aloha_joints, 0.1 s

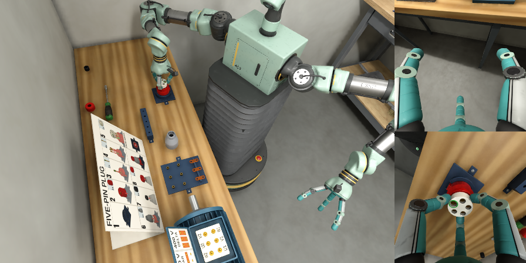R joints 70 70 -67 138 129 -120 129, 327 -312 88, 0 0 -100, 93 -37 0, 42, tips 0 -29 146, 25 14 147, -25 14 146. L joints 43 119 -94 122 -65 -13 -90, 296 575 68, 76 3 -65, 24 -94 24, 142, tips 0 82 147, 71 -41 147, -71 -41 147. Torso joints 305. Base. Camera 849 401 992, -42 -36 -84, -72 70 6
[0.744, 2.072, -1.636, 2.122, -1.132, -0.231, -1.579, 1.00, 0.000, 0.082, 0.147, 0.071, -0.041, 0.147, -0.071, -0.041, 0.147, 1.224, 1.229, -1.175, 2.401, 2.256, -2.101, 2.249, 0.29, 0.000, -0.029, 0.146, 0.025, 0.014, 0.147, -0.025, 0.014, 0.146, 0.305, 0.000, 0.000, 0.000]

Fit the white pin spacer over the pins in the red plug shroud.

[0.743, 2.072, -1.636, 2.122, -1.131, -0.231, -1.580, 1.00, 0.000, 0.082, 0.147, 0.071, -0.041, 0.147, -0.071, -0.041, 0.147, 1.213, 1.227, -1.176, 2.402, 2.240, -2.095, 2.246, 0.19, 0.000, -0.013, 0.141, 0.006, 0.003, 0.138, -0.006, 0.004, 0.138, 0.305, 0.000, 0.000, 0.000]
